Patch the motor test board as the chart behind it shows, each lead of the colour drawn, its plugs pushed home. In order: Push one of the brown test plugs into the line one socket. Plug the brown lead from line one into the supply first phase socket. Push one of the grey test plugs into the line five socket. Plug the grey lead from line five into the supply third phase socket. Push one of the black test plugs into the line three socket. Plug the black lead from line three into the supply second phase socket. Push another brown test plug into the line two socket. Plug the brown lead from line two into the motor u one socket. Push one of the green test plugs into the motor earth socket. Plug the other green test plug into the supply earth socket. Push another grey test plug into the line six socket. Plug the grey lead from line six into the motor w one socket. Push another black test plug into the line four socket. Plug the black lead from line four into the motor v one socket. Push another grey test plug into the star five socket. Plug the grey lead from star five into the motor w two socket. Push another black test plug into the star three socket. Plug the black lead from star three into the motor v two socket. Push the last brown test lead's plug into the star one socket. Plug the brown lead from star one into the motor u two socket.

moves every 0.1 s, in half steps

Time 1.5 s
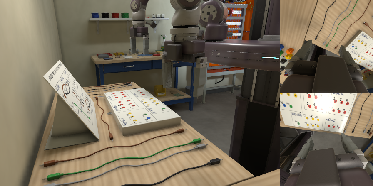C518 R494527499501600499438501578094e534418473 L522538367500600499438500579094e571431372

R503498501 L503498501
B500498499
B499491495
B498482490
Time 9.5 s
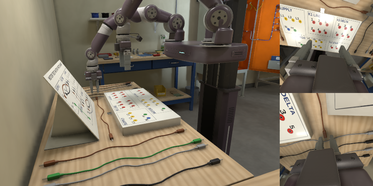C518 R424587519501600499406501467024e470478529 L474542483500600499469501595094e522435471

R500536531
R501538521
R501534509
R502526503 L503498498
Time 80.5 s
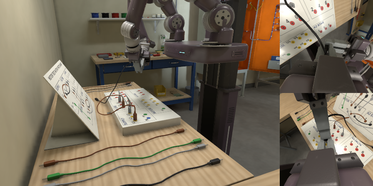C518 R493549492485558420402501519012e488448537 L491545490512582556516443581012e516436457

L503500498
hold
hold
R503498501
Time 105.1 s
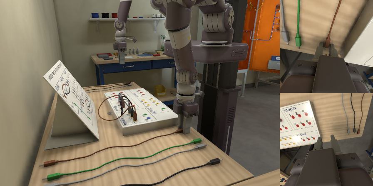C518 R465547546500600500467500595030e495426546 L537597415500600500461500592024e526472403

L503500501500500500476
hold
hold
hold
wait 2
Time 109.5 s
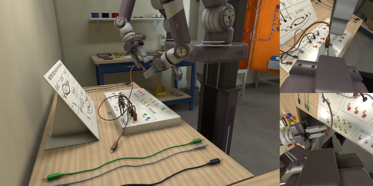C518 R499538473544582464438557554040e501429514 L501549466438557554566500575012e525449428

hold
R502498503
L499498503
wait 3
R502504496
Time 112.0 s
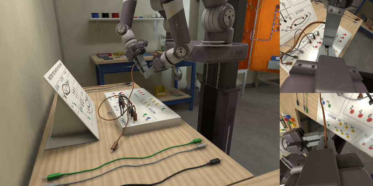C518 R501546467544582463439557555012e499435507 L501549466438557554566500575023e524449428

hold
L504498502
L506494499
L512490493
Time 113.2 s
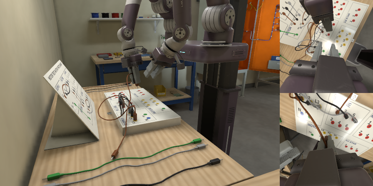C518 R489561465516598493425517564012e502443495 L503546448448580530579531554030e537431433

R474566495515502528500 L471510422437520485500
R486556497507500519500 L468510412440518478500
R496540500503500510500 L465508404447512474500
R499524503 L461506397457506472500
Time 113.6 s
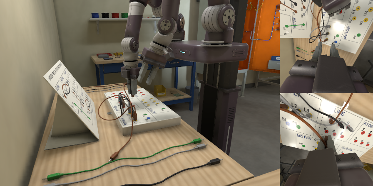C518 R485573464502600501424500565012e502452488 L496549429463593499589536528030e538430439

R500510504 L458506392467500473540
R502504503 L455506387477494474540
R501500502 L455506387486492473540
L455512392496492474524
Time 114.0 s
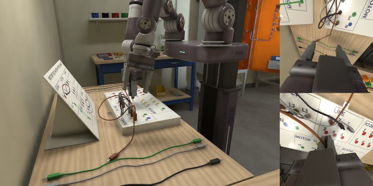C518 R485575465501600501424500565012e502454488 L488551408479596484594524524070e526433430

L455524403506494480500
L463540420516496483500
L471556438519498486500
L478568457519500489500
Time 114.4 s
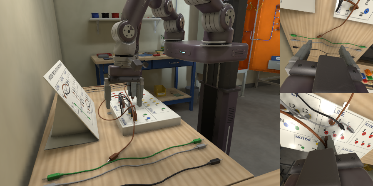C518 R484574464501600501424500565012e502453488 L480559387497600492596505529094e519448417

L484564474513502494500
L492546486506502499500
L494524494
L499510498
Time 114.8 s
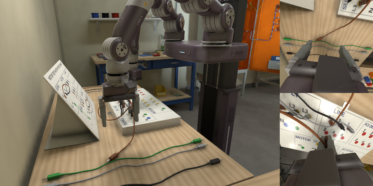C518 R484575464501600501424500565012e502453488 L477569383500600499596500528094e516461412

L501502502500498500500
hold
L499498503500500500500
hold
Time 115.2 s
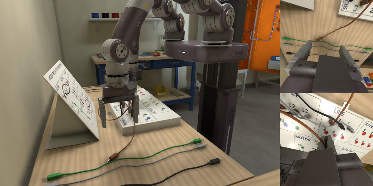C518 R484574464501600501424500565012e502454488 L477570383500600499596500529094e515461411

hold
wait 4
L502496503
hold
hold
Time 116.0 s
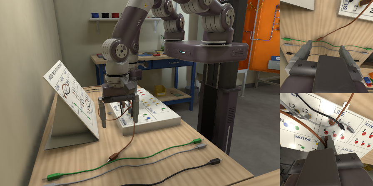C518 R484574464501600501424500565012e502454488 L477570383500600499596500529094e515461411

hold
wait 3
R502510503 L500502500498508501460
R503522505 L497508495498518501460
R502526503 L493520488498534501460
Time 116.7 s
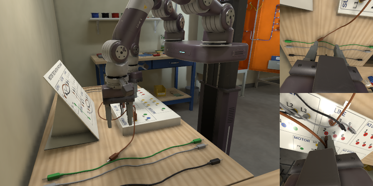C518 R485577465502600501424500565012e501455487 L477571382500600499597500523055e515462411

R501522502 L490528483498548501469
R501518502 L488536480497562502500
R500514500 L484540477497568502500
R501510502 L485540479497566502500
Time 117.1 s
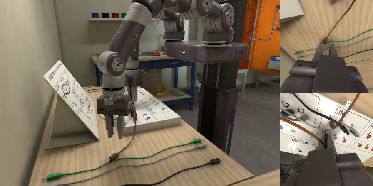C518 R485581465502600501424500565012e501459486 L474579377499600498598501481024e514472409

R501504502 L489534481497558502500
R501502502 L492522486497542502500
R501502502498500501500 L496512493498524501500
L499504498498512501500
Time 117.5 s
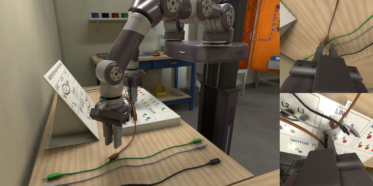C518 R485582465501600501424500565012e500460486 L472584374498600497587501450024e513479407

L500500500
hold
L501498502
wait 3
R501508502 L495506496500500500506
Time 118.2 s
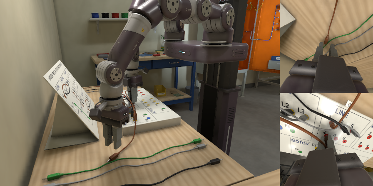C518 R485582465501600501424500565012e500460486 L472585374497600497586501449024e513480407

R501516502 L490514487
R501520502 L486528481499500503500
R501522502 L484538477
R501520502 L490542483
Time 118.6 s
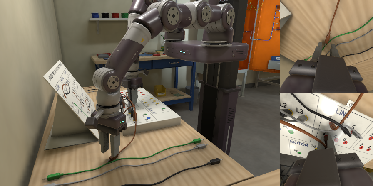C518 R485584465501600501424500565012e500462485 L469589371497600497586501449030e514490406

L495536491
R501518502 L497528499
L498518501
hold
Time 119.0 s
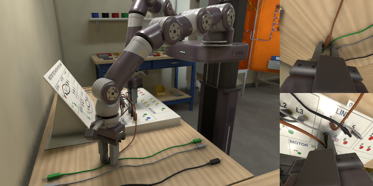C518 R485584465501600501424500565012e500462485 L468597369496600497586502449030e515500406

hold
R501508502 L497500499500500500470
R501500502
R501498502 L498500501
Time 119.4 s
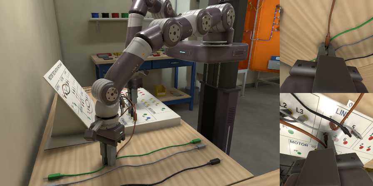C518 R485584465501600501424500565012e500462485 L468597368497600497586501449012e515501406

L502500503498500501500
hold
L502500503
hold
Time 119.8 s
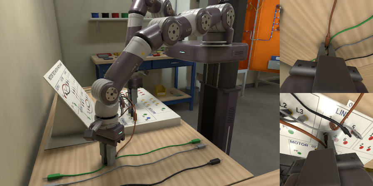C518 R485584465501600501424500565012e500462485 L468597368497600496586501449013e515499406

hold
hold
hold
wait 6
R501498502500500500512
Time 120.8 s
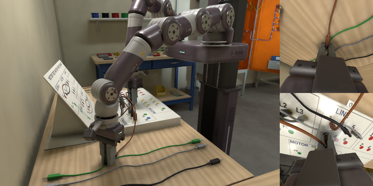C518 R485584465501600501424500565012e500462485 L468597368497600496586501449013e514500406

hold
hold
hold
R502496503 L502496503
R502490503 L502486503
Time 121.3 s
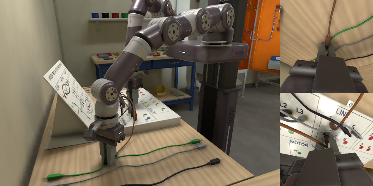C518 R485584465501600501424500565024e500461485 L468597368497600496586501449013e514499406

R501482502 L502468503497498502500
R502468503 L501446502492496502500
R502454503 L503434505484492505500
R502444503 L509428515475486508500
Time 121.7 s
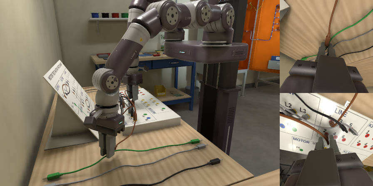C518 R485578465501600501424500565024e501456487 L468588368494599490588500452013e513485407

R502440503 L515430533473480517500
R503438505498500497500 L520434556482478525500
R506440510494500494516 L525438576497478530500
R512440516491500489500 L531440589513478532500
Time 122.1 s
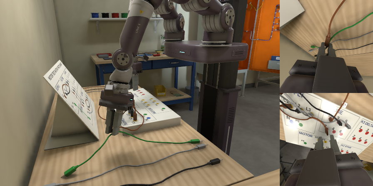C518 R485565465503600499424503565040e504445492 L471574379480595476593510465013e515461415

R518438522487500482500 L532442595523476533500
R521438527482500478500 L533444597528474530500
R523438530479500477500 L534446601533474527500
R524436532478500476500 L535446603539474525500
